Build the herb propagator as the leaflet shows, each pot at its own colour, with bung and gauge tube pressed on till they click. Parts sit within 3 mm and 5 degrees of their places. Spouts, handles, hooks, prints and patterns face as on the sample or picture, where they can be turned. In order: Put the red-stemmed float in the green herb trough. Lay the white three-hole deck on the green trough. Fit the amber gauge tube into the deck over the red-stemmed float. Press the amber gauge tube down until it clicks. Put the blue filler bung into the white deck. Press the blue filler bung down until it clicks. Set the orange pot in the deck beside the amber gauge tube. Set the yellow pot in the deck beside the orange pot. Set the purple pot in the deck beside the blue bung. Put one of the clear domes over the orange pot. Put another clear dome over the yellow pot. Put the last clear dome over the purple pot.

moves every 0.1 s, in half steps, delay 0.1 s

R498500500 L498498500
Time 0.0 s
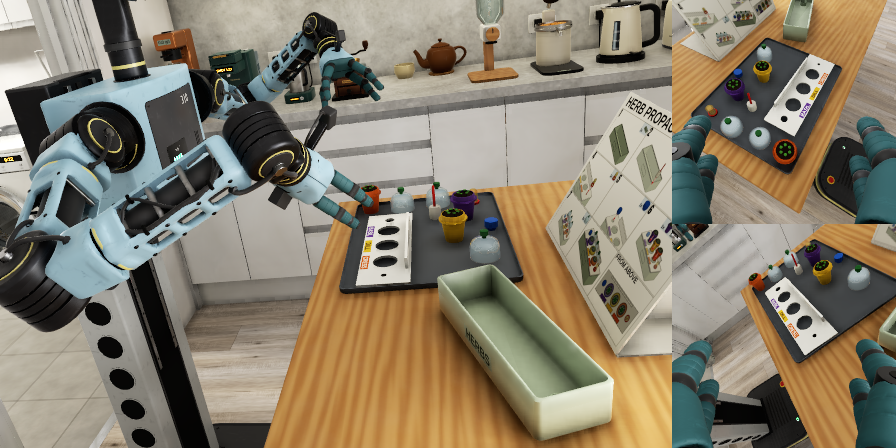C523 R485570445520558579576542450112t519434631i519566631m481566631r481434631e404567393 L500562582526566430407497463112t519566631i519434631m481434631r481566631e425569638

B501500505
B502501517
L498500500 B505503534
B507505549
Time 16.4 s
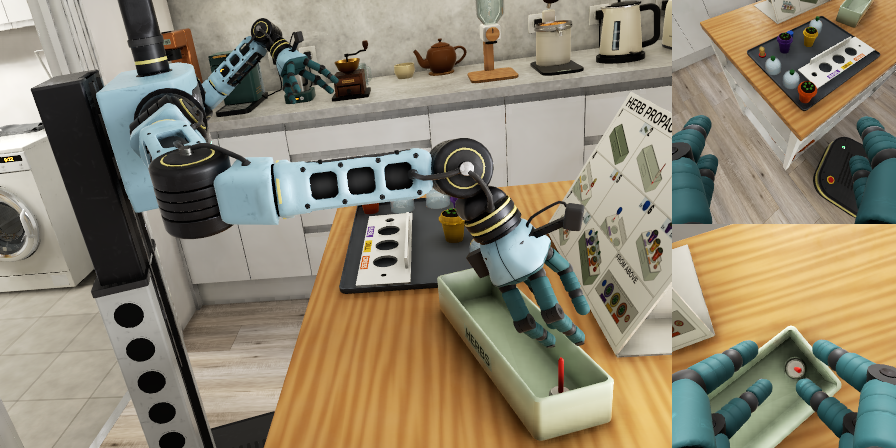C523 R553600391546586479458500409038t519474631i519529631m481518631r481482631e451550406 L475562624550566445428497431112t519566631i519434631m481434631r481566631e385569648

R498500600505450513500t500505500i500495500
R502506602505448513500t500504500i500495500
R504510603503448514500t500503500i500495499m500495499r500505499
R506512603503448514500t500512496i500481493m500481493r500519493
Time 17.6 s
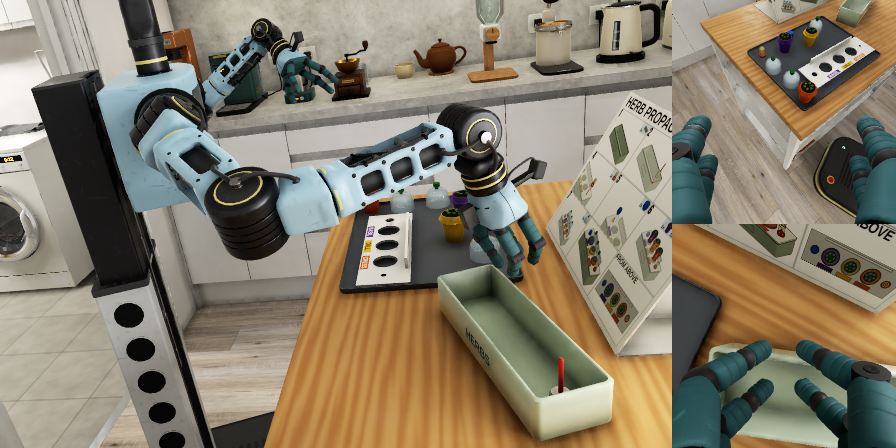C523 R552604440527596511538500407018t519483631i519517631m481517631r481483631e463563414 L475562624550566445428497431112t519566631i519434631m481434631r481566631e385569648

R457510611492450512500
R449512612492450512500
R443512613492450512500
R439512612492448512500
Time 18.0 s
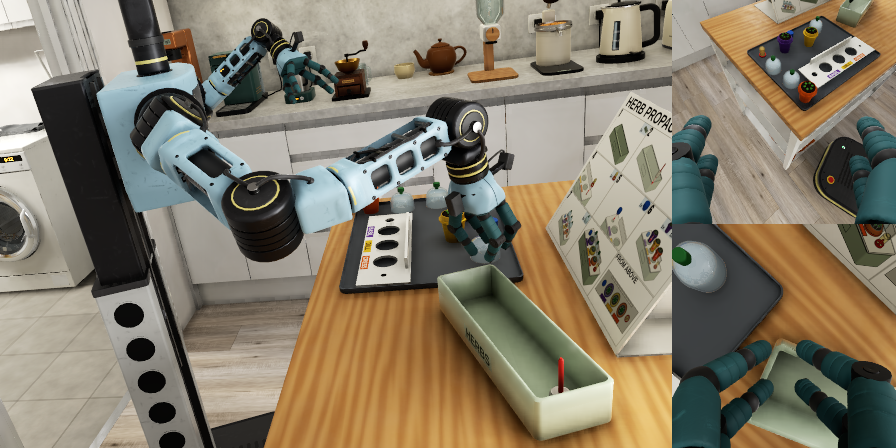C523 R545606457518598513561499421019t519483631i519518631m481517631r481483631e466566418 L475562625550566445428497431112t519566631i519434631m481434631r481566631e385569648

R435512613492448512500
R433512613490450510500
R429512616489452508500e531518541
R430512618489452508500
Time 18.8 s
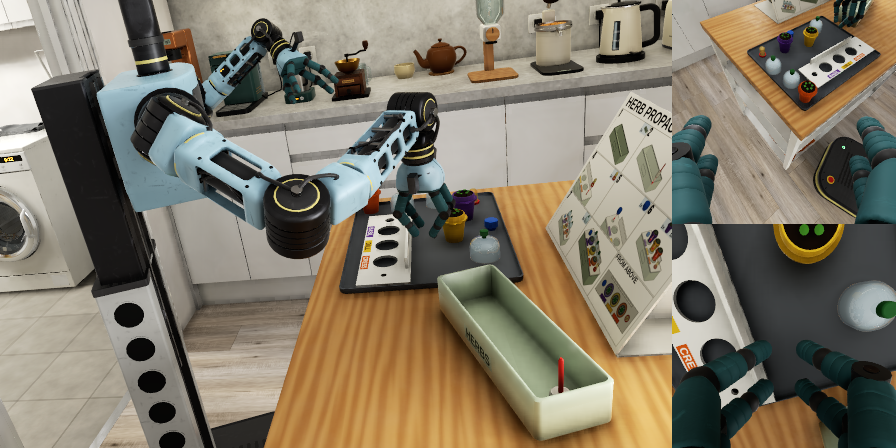C523 R525611493503600506593500464019t519483631i519518631m481517631r481483631e475573431 L475562625550566445428497431112t519566631i519434631m481434631r481566631e385569648

R456520607489456504500e542502575
R466522586492468502500e533498563
R476522562496482501500e522500547
R487516535
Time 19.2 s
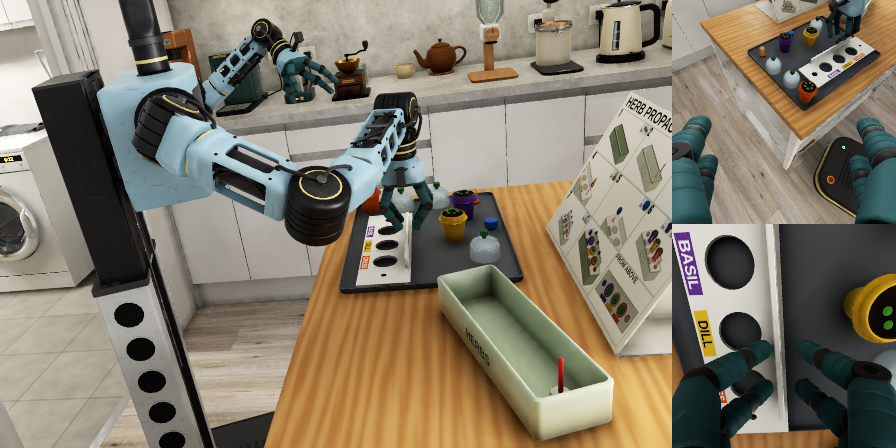C523 R519614509500600500599500485019t519483631i519518631m481517631r481483631e482575443 L475562625550566445428497431112t519566631i519434631m481434631r481566631e385569647

hold
hold
R498500500
R498500498500500500500
hold
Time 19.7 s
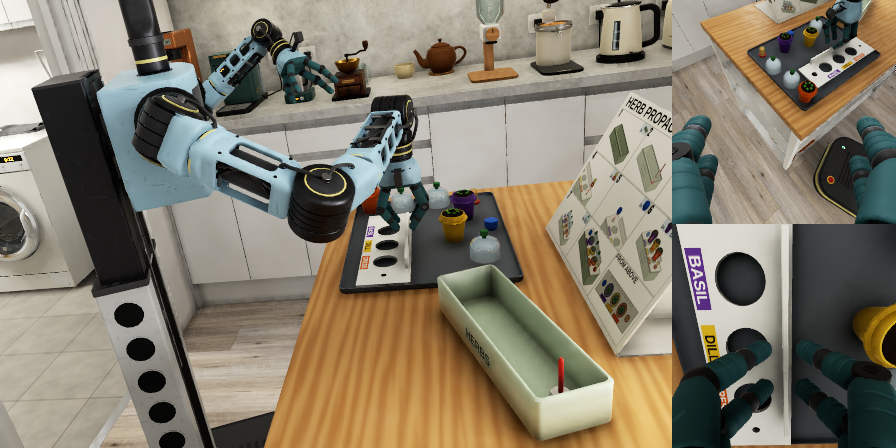C523 R518615513500600500599500487019t519483631i519518631m481517631r481483631e483575446 L475562625550566445428497431112t519566631i519434631m481434631r481566631e385569647

hold
R499508496
R501520496
R501532496
R501540496
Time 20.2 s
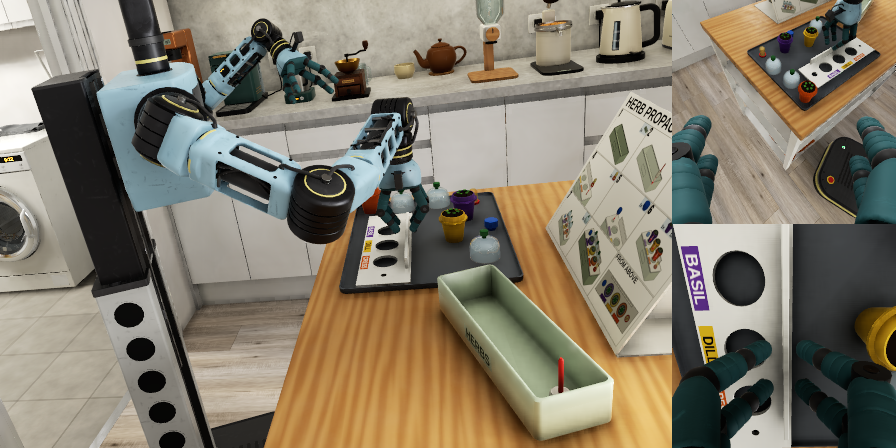C523 R518617513500600500599500487019t519483631i519518631m481517631r481483631e483575446 L475562625551566445428497431112t519566631i519434631m481434631r481566631e385569647

R500538498
R498532498
R498520498
hold
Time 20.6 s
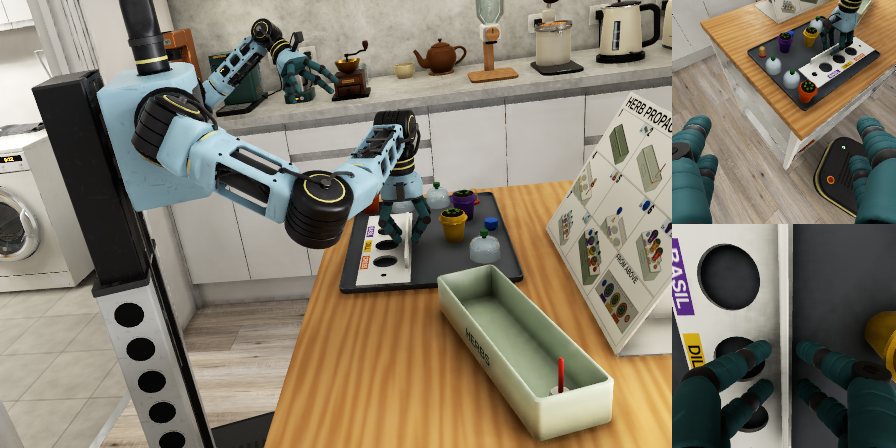C523 R518623513500600500599500487019t519483631i519518631m481517631r481483631e482577446 L475562625550566445428497431112t519566631i519434631m481434631r481566631e385569647

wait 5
R499500496
hold
hold
R499500496
hold
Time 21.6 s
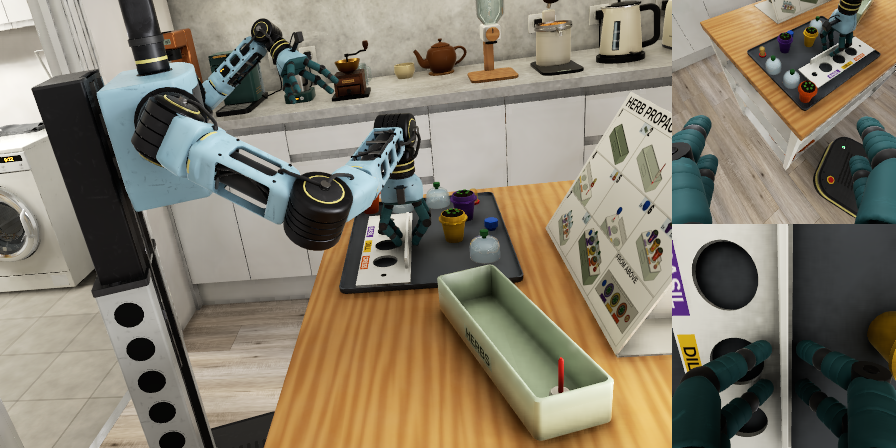C523 R518624512500600500599500487019t519483631i519518631m481517631r481483631e481578445 L475562625550566445428497431112t519566631i519434631m481434631r481566631e385569647

hold
Rt500505500i500496500m500496500r500504500
hold
Rt500505499i500496500
Rt500506499i500496500m500496500r500504500
Rt500505500i500496500m500496500r500504500
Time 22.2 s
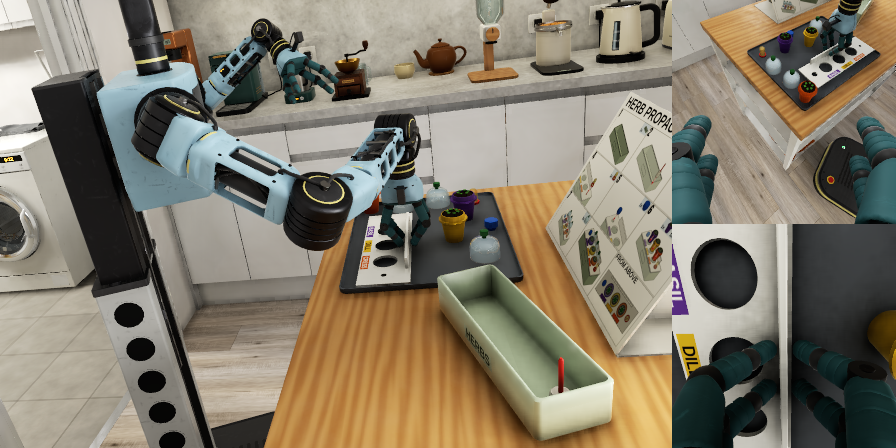C523 R518624512500600500599500487011t519487631i519514631m481514631r481486631e481578445 L475562625550566445428497431112t519566631i519434631m481434631r481566631e385569647

Ri500496500
Rt500498500i500496500m500496500r500504500
Ri500501500m500501500r500504500
Rt500498500i500501500r500504500
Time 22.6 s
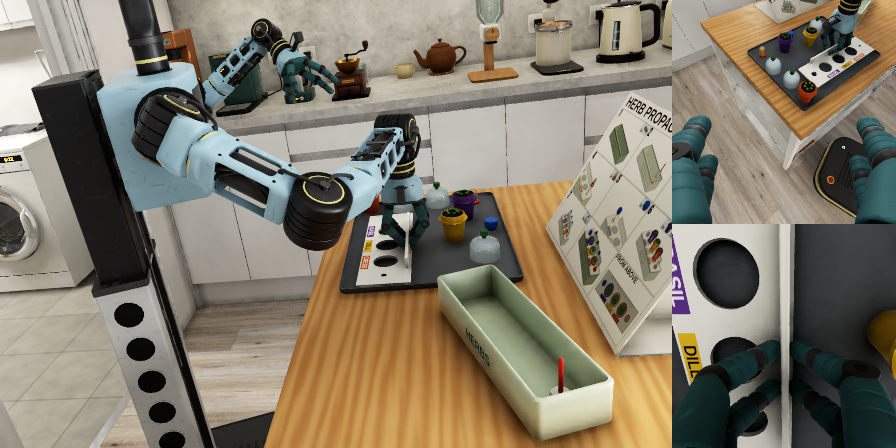C523 R518624512500600500599500487004t519491631i519511631m481511631r481490631e481578445 L475562625550566445428497431112t519566631i519434631m481434631r481566631e385569647

Rt500509497i500488495m500489495r500511495
Rt500524487i500466478m500466478r500532478
Rt500535474i500453456m500453456r500544456
Rt500535471i500453449m500452449r500546449
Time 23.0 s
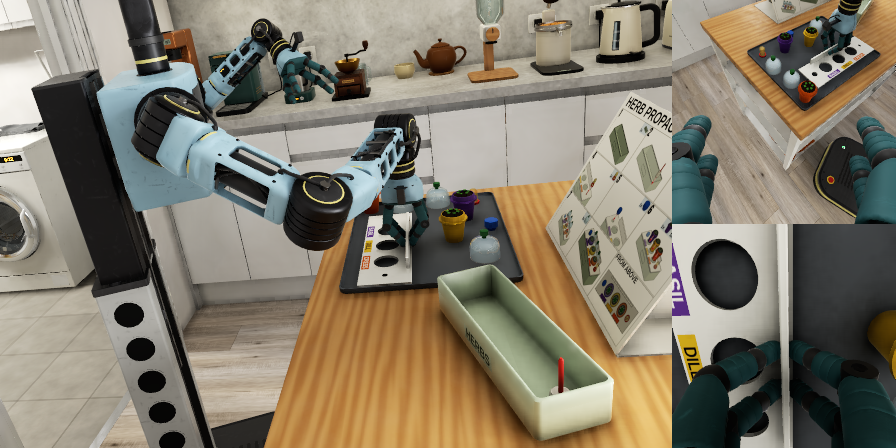C523 R518624512500600500599500487000t519492630i519509630m481509630r481493630e481578445 L475562625550566445428497431112t519566631i519434631m481434631r481566631e385569647

hold
hold
Rm500454450
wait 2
R499484496
R500466492500498500500
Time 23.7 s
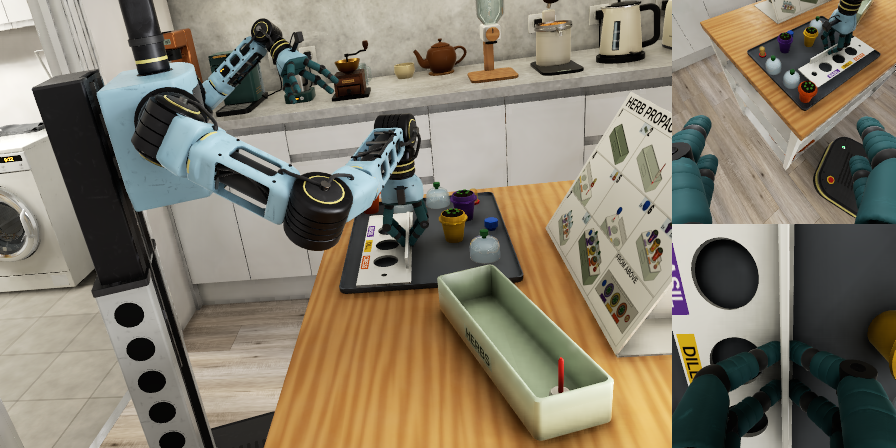C523 R518624512500600500599500487000t519494629i519508630m481508630r481494630e481578445 L475562625550566445428497431112t519566631i519434631m481434631r481566631e385569647

R506436476500496500500
R512414457500492502500
R523404430500490502500e505444454
R531412402500488502500e498434437
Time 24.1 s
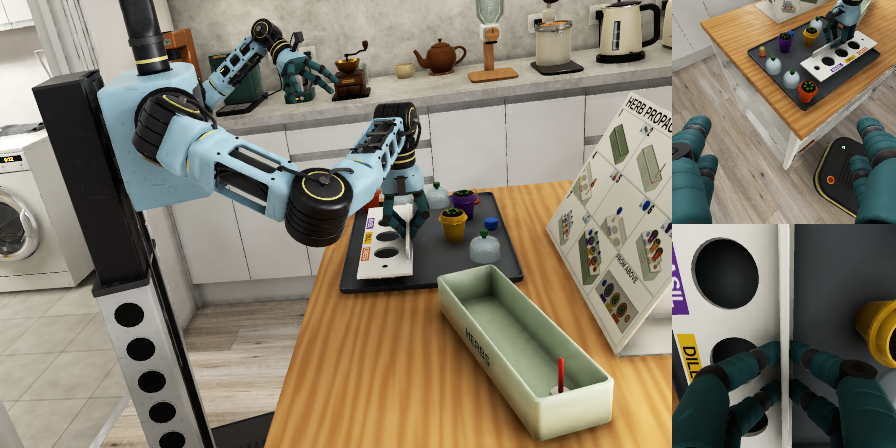C523 R519617510500600500599500489000t519494629i519508630m481508630r481494630e482575444 L475562625550566445428497431112t519566631i519434631m481434631r481566631e385569647

R540428382500486502500e486436427
R543444369500486502500
R546460360500486502500
R545470358498486502500
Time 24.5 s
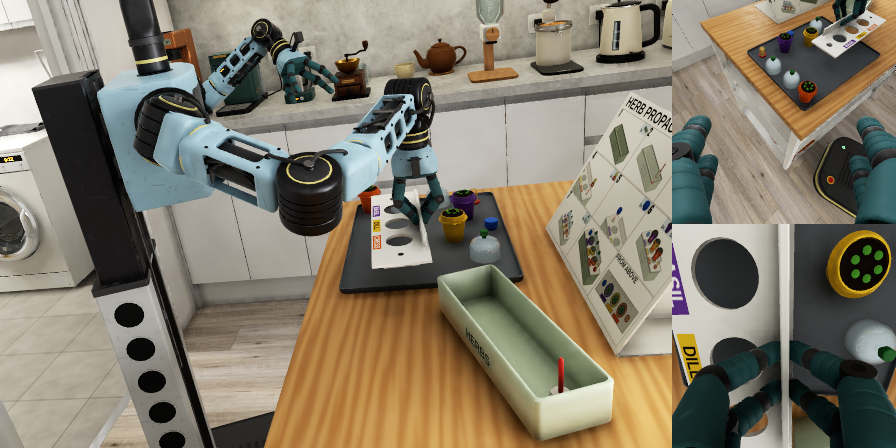C523 R524606496500600500600500495000t519494629i519508630m481508630r481494630e480566433 L475562625550566445428497431112t519566631i519434631m481434631r481566631e385569647

R547478356498486502500
R547484356498486502500
R547486356498486502500
R547488356498486502500
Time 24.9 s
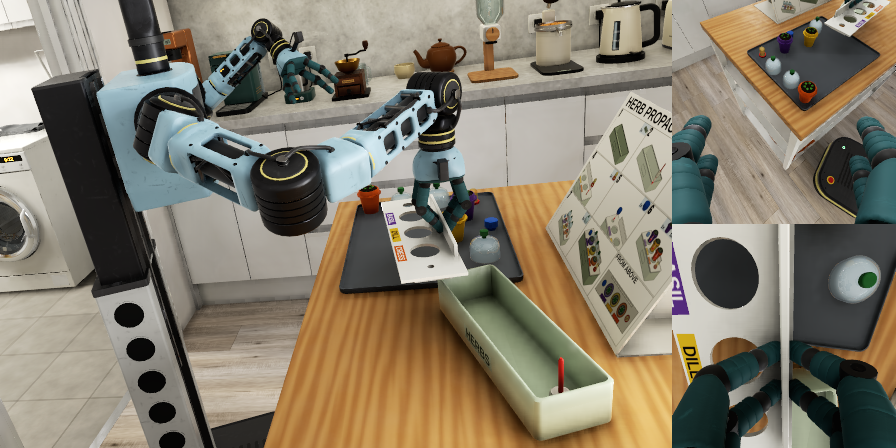C523 R532601472498600500600502504000t519494629i519508630m481508630r481494630e475561424 L475562625551566445428497431112t519566631i519434631m481434631r481566631e385569647

R547488356498486500500
R547488356498488500500
R547490356498488500500t500533473m500454449
R547492358498488500500
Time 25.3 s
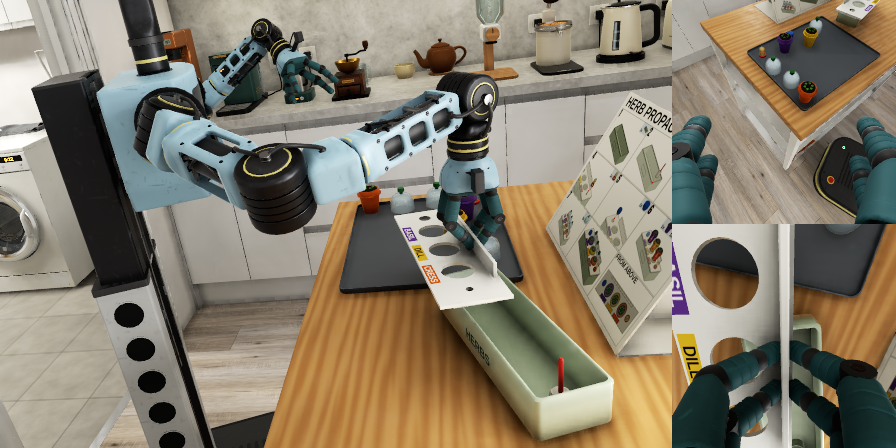C523 R540599449497600500599503511000t519494629i519508630m481508630r481494630e472558420 L475562624551566445428497431112t519566631i519434631m481434631r481566631e385569647

R546494362498486500500
R542500371498488500500
R533504398
R522510426498496500500
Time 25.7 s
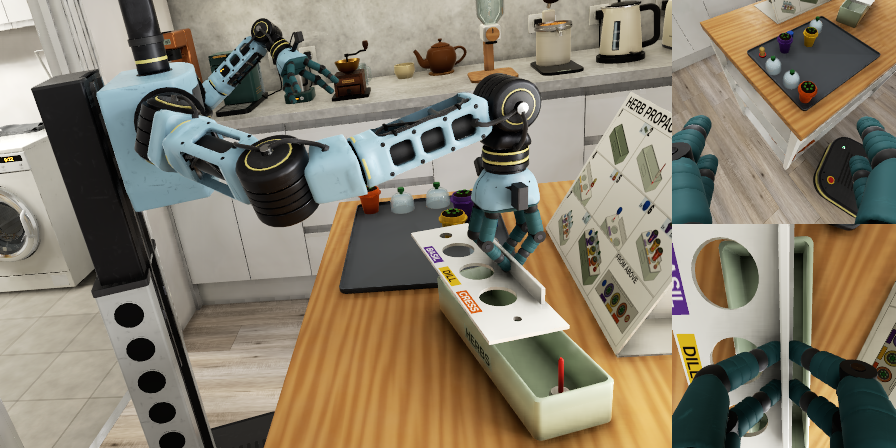C523 R547598427496600500598503518000t519494629i519508630m481508630r481493630e474556422 L475562624551566445428497431112t519566631i519434631m481434631r481566631e385569647

R512508459
hold
hold
hold
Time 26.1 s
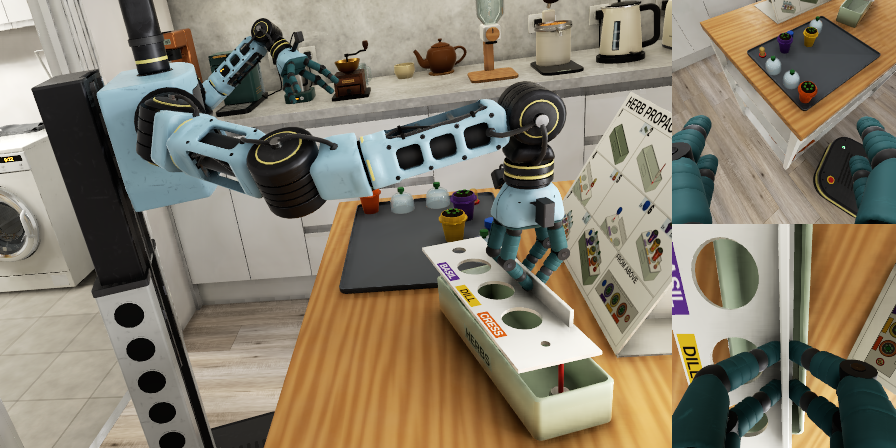C523 R551600418496600500598504520000t519494629i519508630m481508630r481493630e477555424 L475562624550566445428497431112t519566631i519434631m481434631r481566631e385569647

R498498500
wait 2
R509500504
R518504509500498498500
R522516510
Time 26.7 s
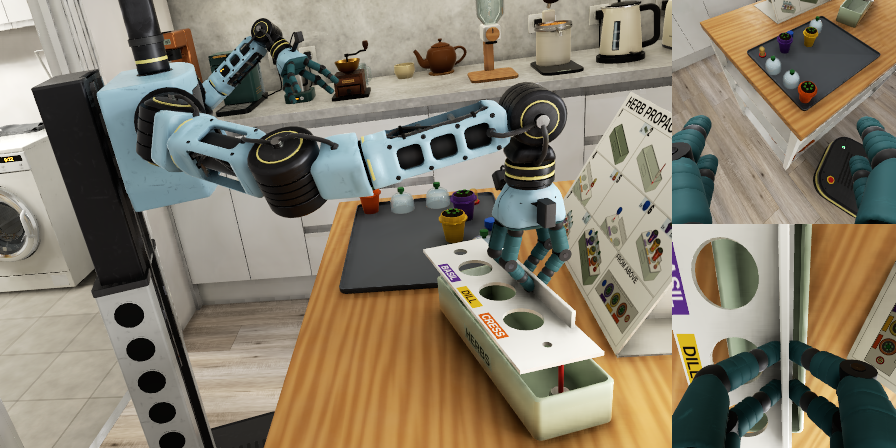C523 R551600418496600500598504520000t519494629i519508630m481508630r481493630e477554425 L475562624550566445428497431112t519566631i519434631m481434631r481566631e385569647

R522528510
R513534505498500498500
R505534503
R500532502
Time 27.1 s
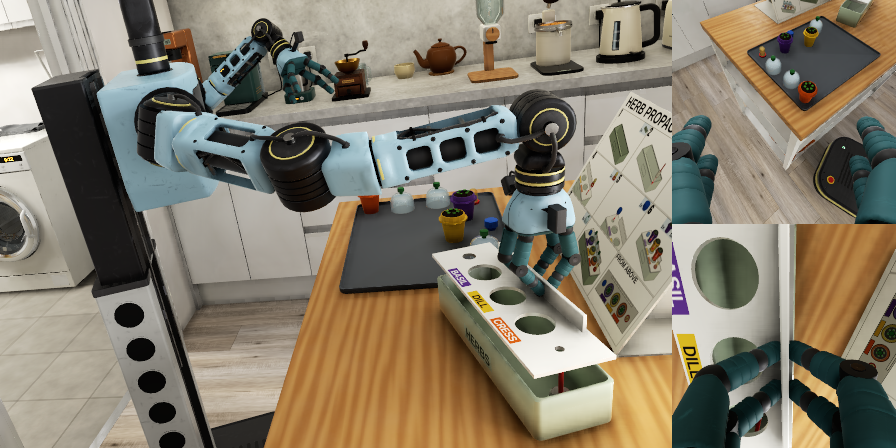C523 R555604419497600500598503520000t519494629i519508630m481508630r481493630e480555429 L475562625550566445428497431112t519566631i519434631m481434631r481566631e385569647

R498530500
R498528500
R496526501
hold
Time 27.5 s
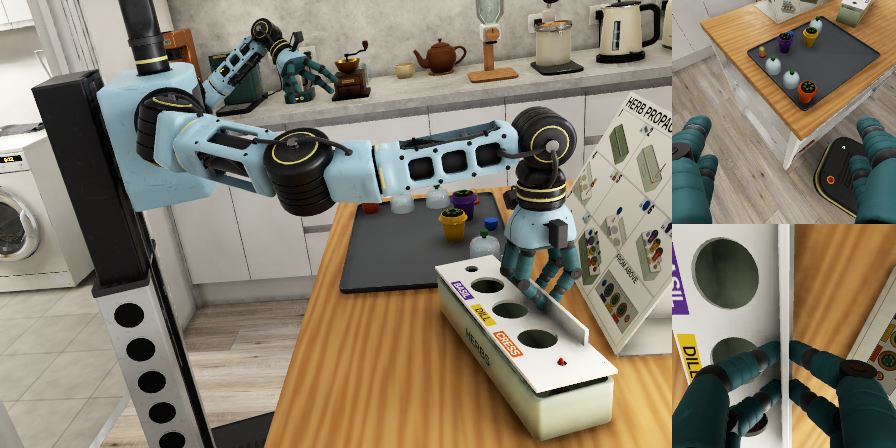C523 R555609419497600499598503520000t519494629i519508630m481508630r481493630e481557430 L475562624550566445428497431112t519566631i519434631m481434631r481566631e385569647

R496508501
hold
hold
hold
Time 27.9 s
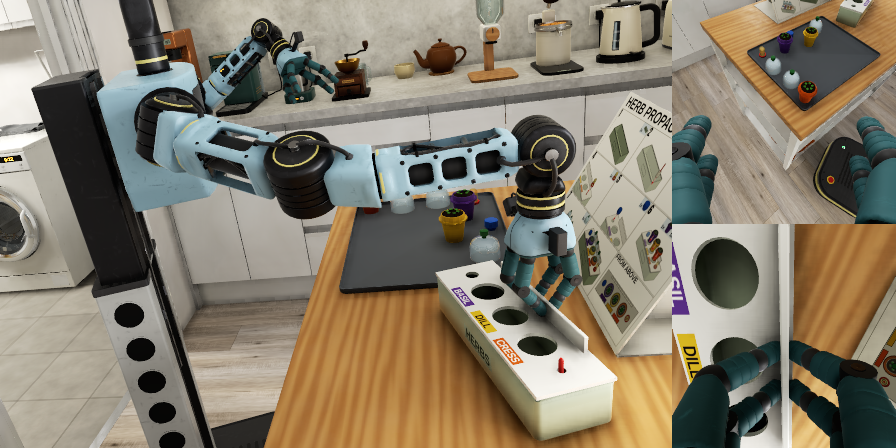C523 R555611419498600499598503520000t519494629i519508630m481508630r481493630e480558430 L475562624550566445428497431112t519566631i519434631m481434631r481566631e385569647

R498502498t500526482i500460465m500460465r500539465
Rt500510495i500483491m500483491r500516491
Rt500499500i500501500m500501500r500499500
Rt500497500i500503500m500503500r500497500
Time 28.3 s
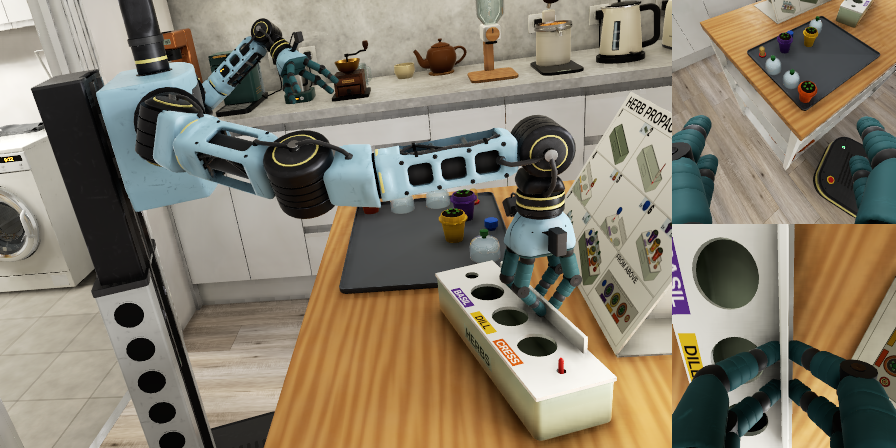C523 R555611419498600499598503520000t519492629i519508630m481509630r481492630e480558430 L475562625551566445428497431112t519566631i519434631m481434631r481566631e385569647

Rt500496500i500505500m500505500r500496500
Rt500492500i500507500m500507500r500492500
R498500500t500492501i500507500m500507500r500491500
Ri500505501m500505501r500494501
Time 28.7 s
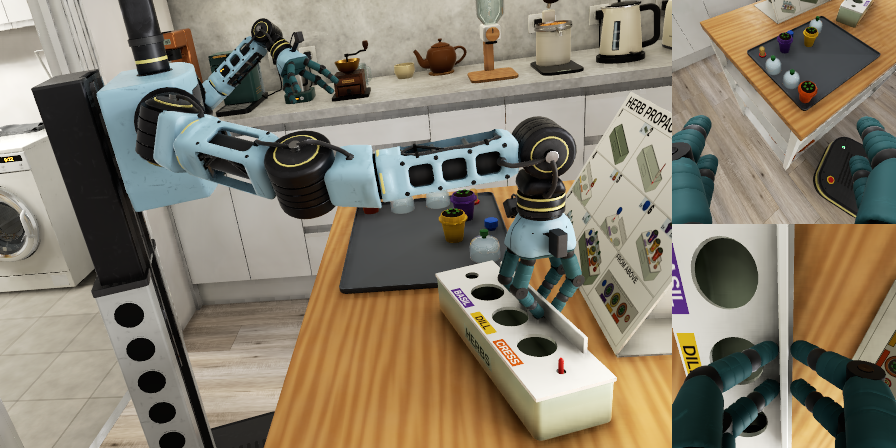C523 R555612419497600499598503520012t519486630i519514630m481514630r481487630e480558430 L475562624550566445428497431112t519566631i519434631m481434631r481566631e385569647

Rt500498501i500502501m500502501
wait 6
R496498501
hold
hold
R496498501
hold
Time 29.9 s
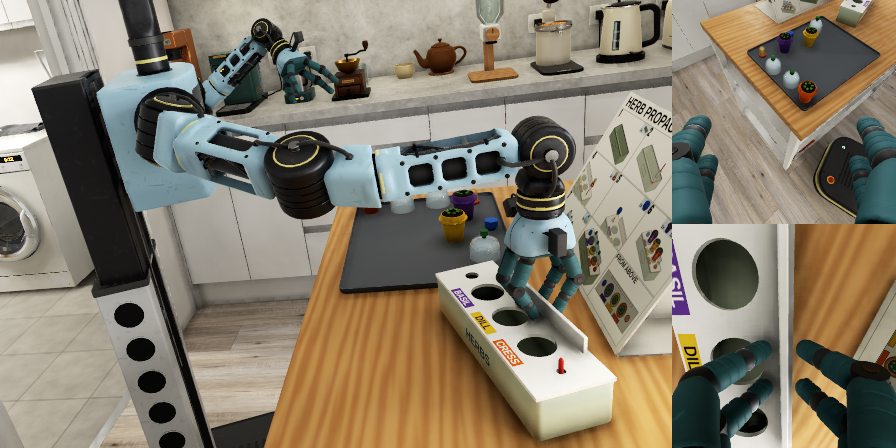C523 R555611419497600499598503520019t519483631i519518631m481518631r481482631e480558430 L475562624550566445428497431112t519566631i519434631m481434631r481566631e385569647

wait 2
R498484502502502500500t500494500i500506500m500506500r500494500
R498468509504504499500t500491500i500509500m500508500r500492500
R500444529506512501500i500508500m500508500e502478500
R501430555510520500500
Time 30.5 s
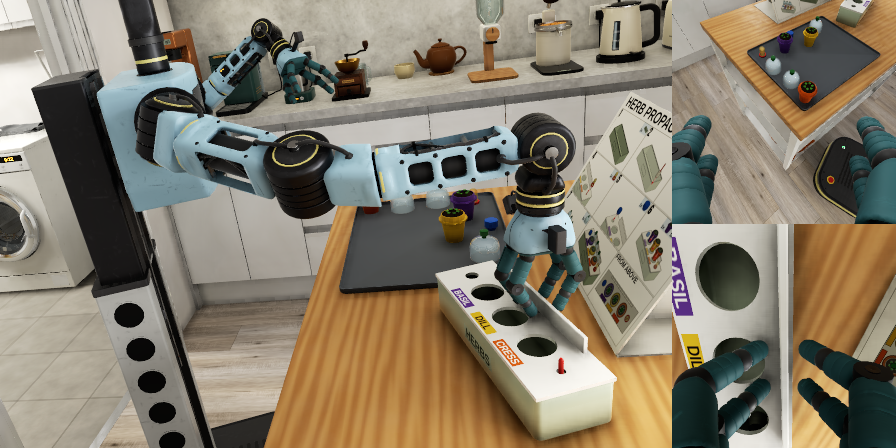C523 R555610420497600499598503519027t519478631i519521631m481521631r481479631e480557430 L475562624550566445428497431112t519566631i519434631m481434631r481566631e385569647

R503430589515526501500
R505442615516530501500
R504460634518532500500
R503476640518534500500
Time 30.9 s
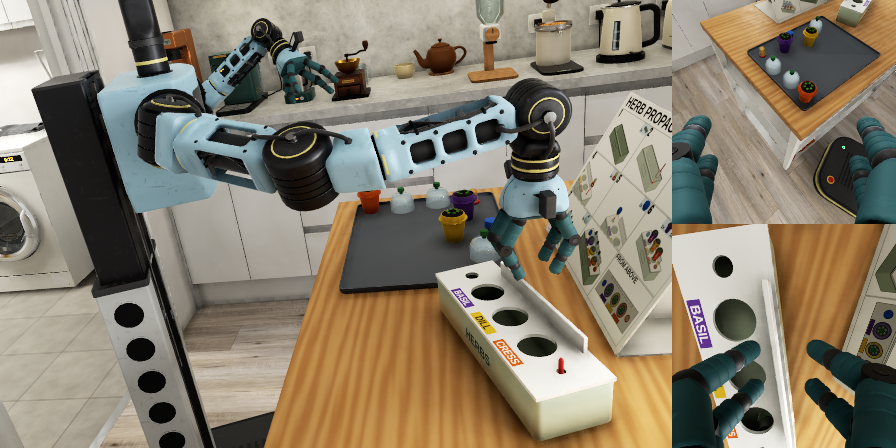C523 R556600431498600506600502508036t519474631i519526631m481526631r481474631e481555430 L475562624550566445428497431112t519566631i519434631m481434631r481566631e385569648

R504490644520534500500
R505500646520534498500
R505504646520534498500
R505506648520534496500e513524532
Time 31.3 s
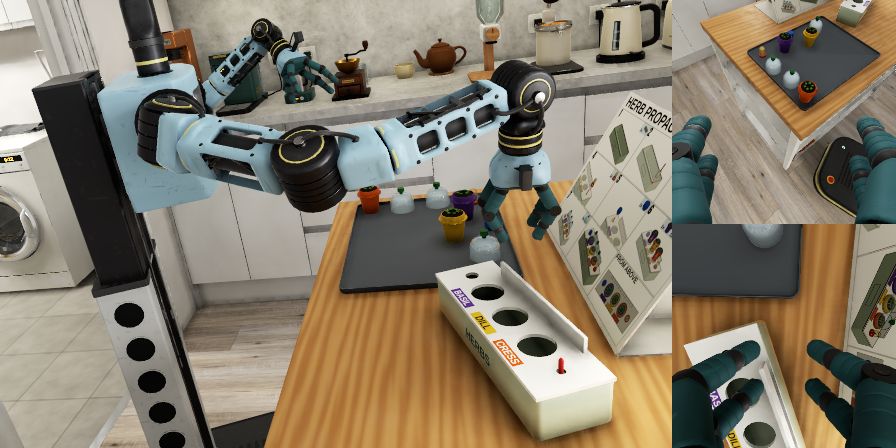C523 R557597453500599515599502490036t519474631i519526631m481526631r481474631e483557433 L475562625550566445428497431112t519566631i519434631m481434631r481566631e385569648

R505508648519534494500e513522532
R505508646519536494500
R505510646519536494500
R505508648521534492500
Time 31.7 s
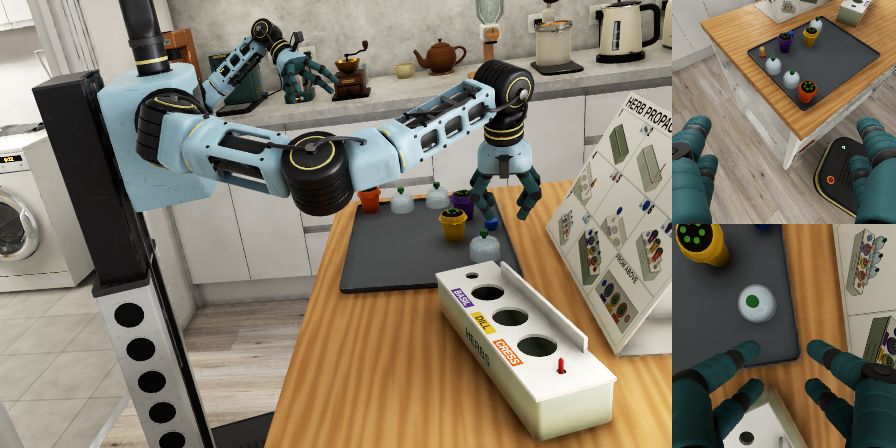C523 R559598474505597523597501474036t519474631i519526631m481526631r481474631e485561438 L475562625550566445428497431112t519566631i519434631m481434631r481566631e385569647

R505510648518534490500
R505508648518534490500
R505508648518534490500
R505508646518534488500
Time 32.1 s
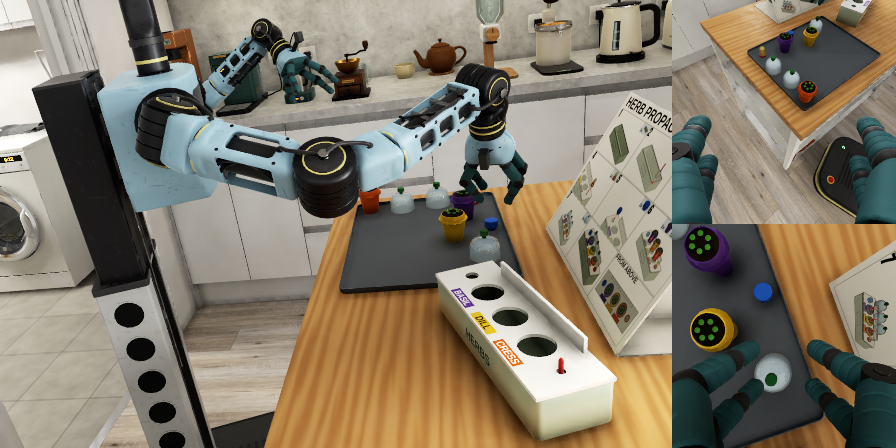C523 R560600497514594530590501456036t519474631i519526631m481526631r481474631e487565445 L475562625550566445428497431112t519566631i519434631m481434631r481566631e385569648

R505510646518534488500
R505510646516534487500e511514575
R505512648516536487500e511510584
R505512648513534485500
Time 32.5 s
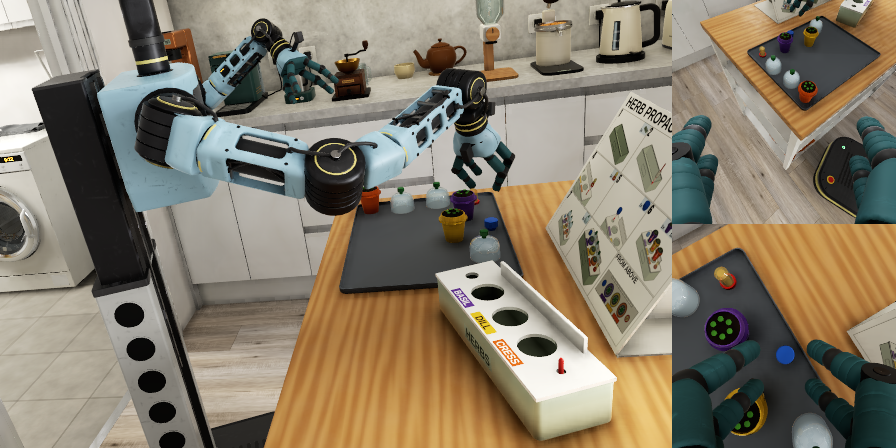C523 R562601523526590535579501439036t519474631i519526631m481526631r481474631e489569456 L475562625550566445428497431112t519566631i519434631m481434631r481566631e385569647

R503518646513534485500
R504526644513534483500
R504538634511532484500
R503546620509528486500
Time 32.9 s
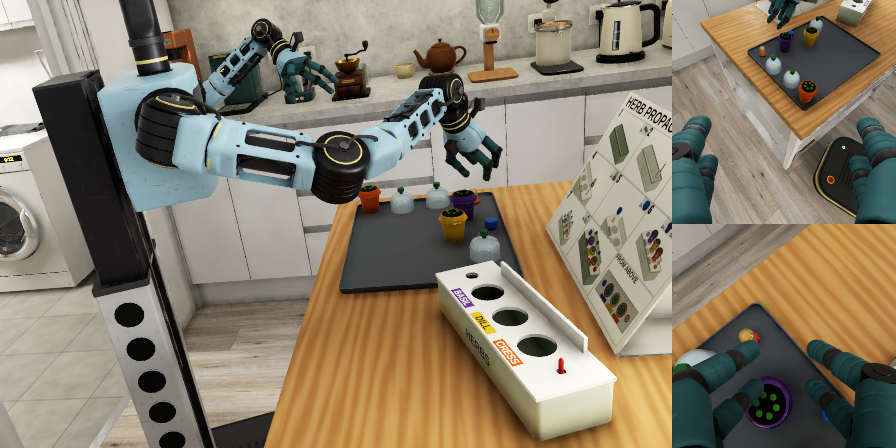C523 R563604546538586535566501425036t519474631i519526631m481526631r481474631e490570471 L475562625550566445428497431112t519566631i519434631m481434631r481566631e385569647

R501550587506520489500
R500546553
R499534525
hold
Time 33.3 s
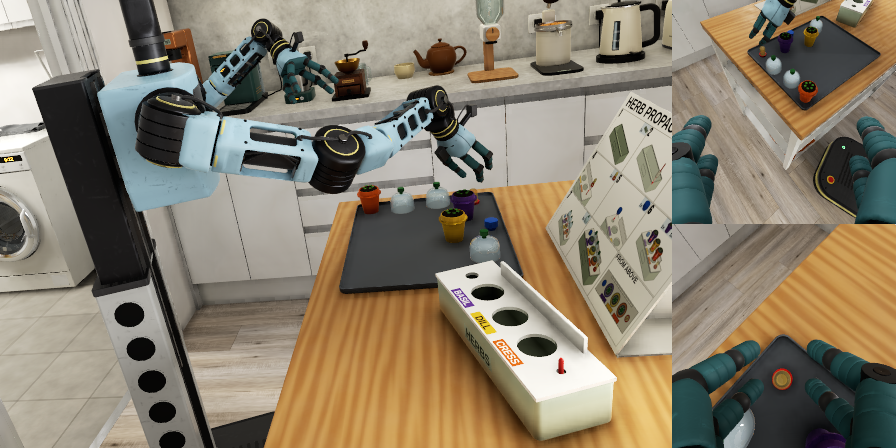C523 R564611562547582533556500417036t519474631i519526631m481526631r481474631e488570485 L475562625550566445428497431112t519566631i519434631m481434631r481566631e385569647

hold
hold
hold
hold
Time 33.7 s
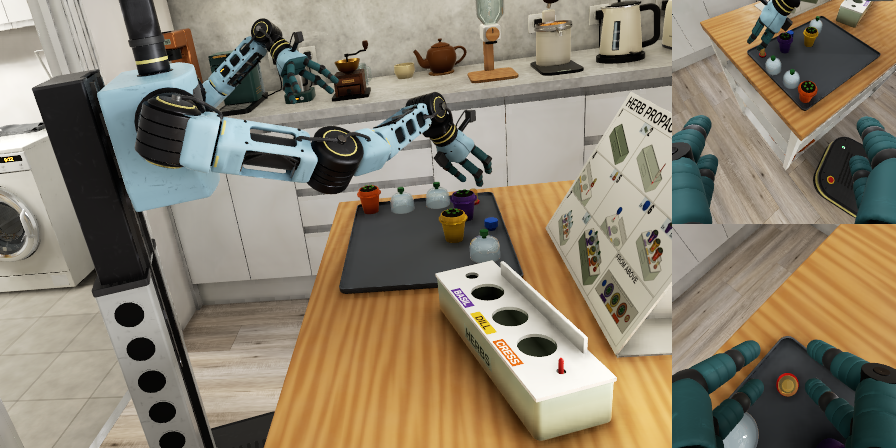C523 R564614563549581532556500417036t519474631i519526631m481526631r481474631e487571487 L475562625550566445428497431112t519566631i519434631m481434631r481566631e385569647

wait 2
R499498494
hold
R499498494
R499498494502500500500
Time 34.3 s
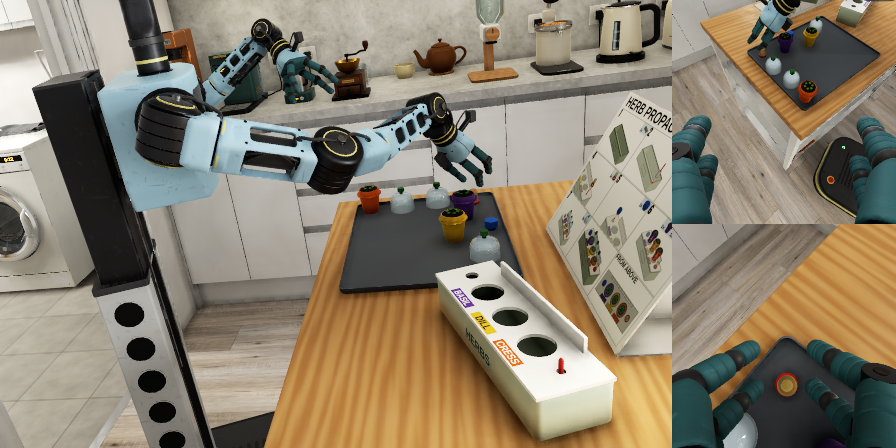C523 R564614563549581532556500417036t519474631i519526631m481526631r481474631e487571487 L475562625551566445428497431112t519566631i519434631m481434631r481566631e385569647

hold
hold
hold
R500508498
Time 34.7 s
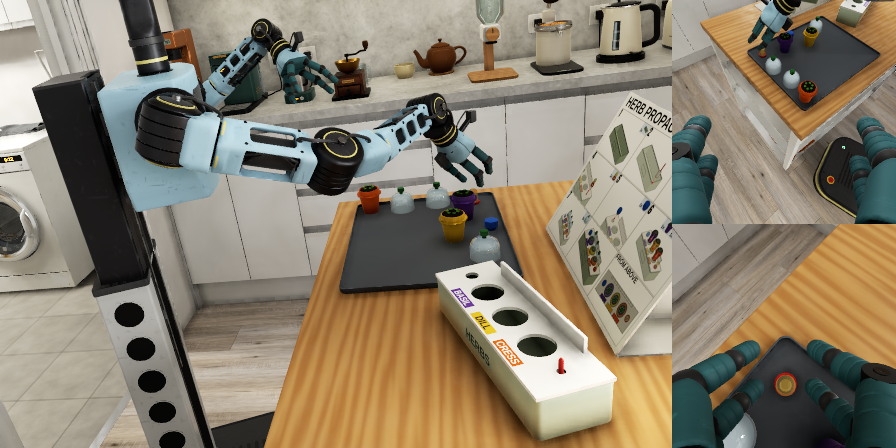C523 R564614562549581533556500417036t519474631i519526631m481526631r481474631e487572486 L475562625550566445428497431112t519566631i519434631m481434631r481566631e385569647

R500518498
R500532498
R499538496
R499536496
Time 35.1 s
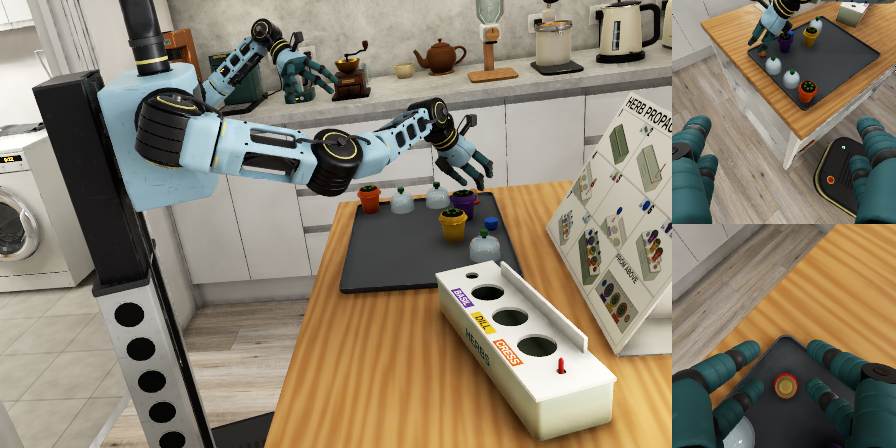C523 R565617563549581533556500417036t519474631i519526631m481526631r481474631e487572487 L475562625551566445428497431112t519566631i519434631m481434631r481566631e385569647

R499530496
R497520496
hold
hold
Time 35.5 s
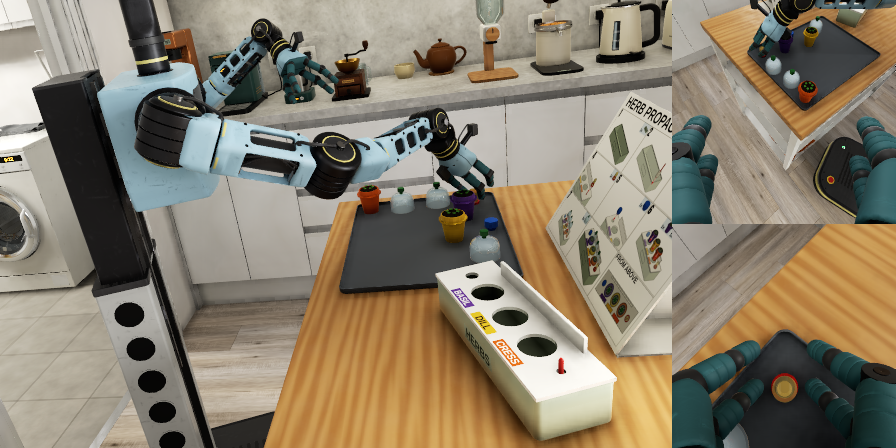C523 R565622562549581533556500417036t519474631i519526631m481526631r481474631e486574488 L475562625550566445428497431112t519566631i519434631m481434631r481566631e385569647

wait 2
Rm500492500r500508500
Rm500481496r500519496
Rm500481496r500519496
Rm500481495r500519495
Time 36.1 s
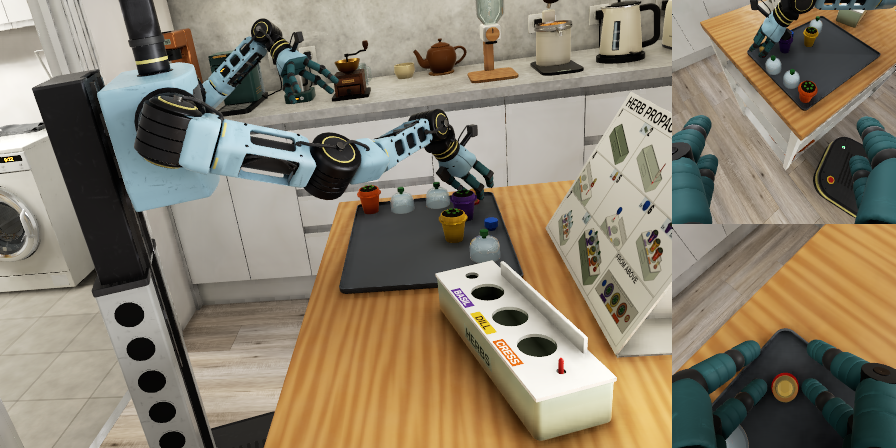C523 R565622562549581533556500417036t519474631i519526631m481523631r481477631e486574488 L475562625550566445428497431112t519566631i519434631m481434631r481566631e385569647

Rm500481493r500520493
Rm500480492r500520492
hold
hold
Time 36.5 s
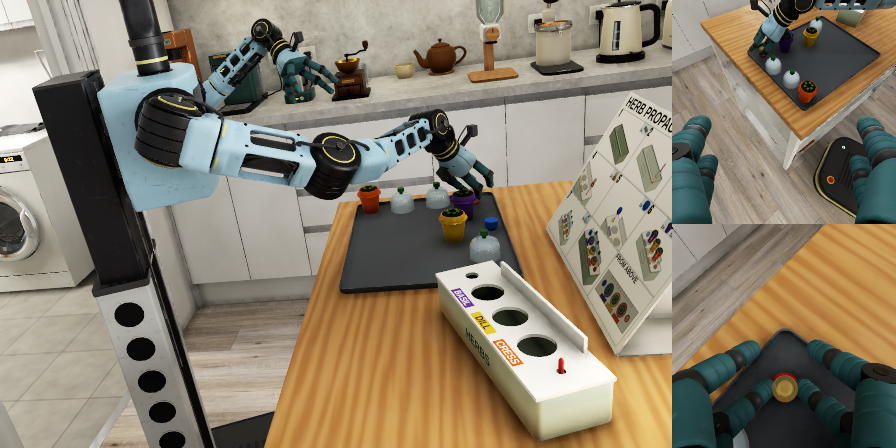C523 R565622562549581533556500417036t519474631i519526631m481516631r481485631e486574488 L475562625550566445428497431112t519566631i519434631m481434631r481566631e385569647

hold
R497482496
R498464492500502500500e509484492
R496432482500508500500e516478478
R498406468500514500500
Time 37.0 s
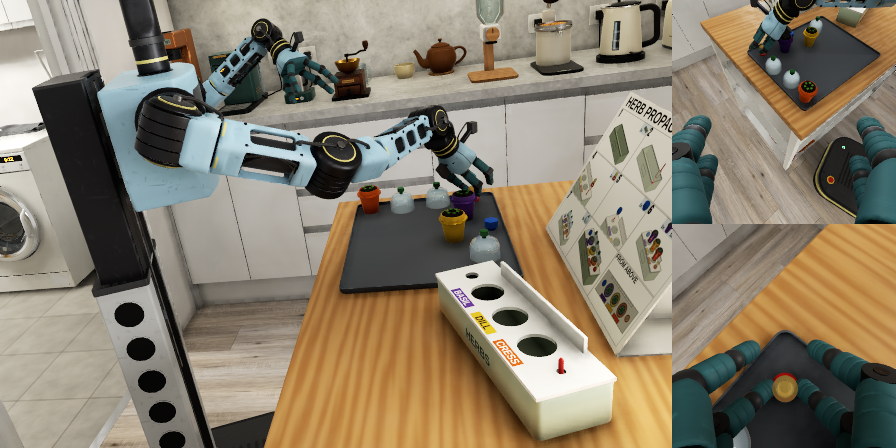C523 R565619562549581533555500417036t519474631i519526631m481516631r481485631e486573487 L475562625550566445428497431112t519566631i519434631m481434631r481566631e385569647

R495394442500520500500
R493394416500524500500
R492410387500526500500
R490428369500528500500
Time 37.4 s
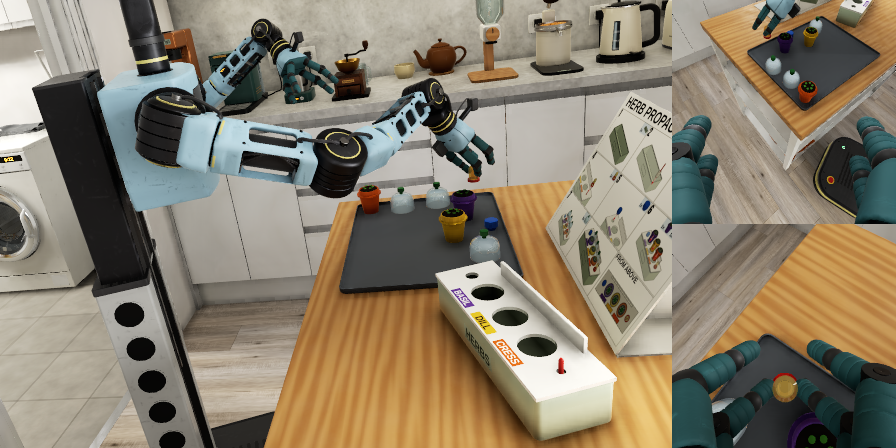C523 R564603554552581528547500412036t519474631i519526631m481516631r481485631e489571479 L475562625550566444428497431112t519566631i519434631m481434631r481566631e385569647

R490450357500528500500e499502394
R489466351498528500500e491502392
R490480347498528500500e484502391
R488490345498530502500
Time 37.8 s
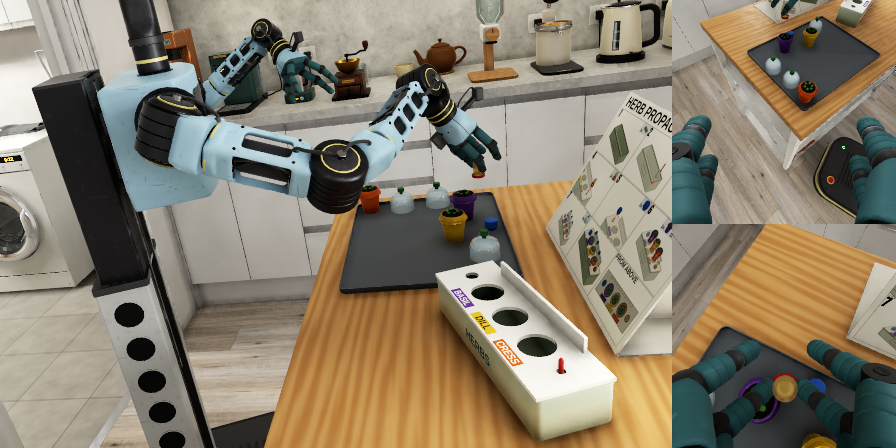C523 R563595532556580520533500406036t519474631i519526631m481516631r481485631e489571463 L475562625550566444428497431112t519566631i519434631m481434631r481566631e385569647

R489494345500530502500
R489496345500530502500
R489496345498528500500
R489496345498528500500e457488405
